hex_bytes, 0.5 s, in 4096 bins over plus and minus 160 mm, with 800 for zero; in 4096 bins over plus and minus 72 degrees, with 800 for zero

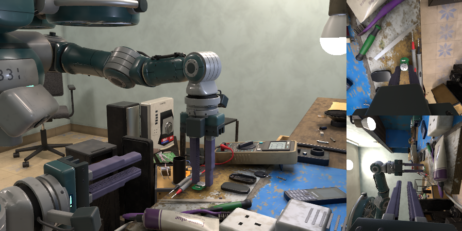R -64 183 470, 60 0 80, -4 100 3, 14. L 60 271 623, 2 100 -1, -87 2 50, 19. Camera 290, 0 22 98, 100 0 0

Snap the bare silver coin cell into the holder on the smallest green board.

800800800800800800D357CF7D48318207F2A75972
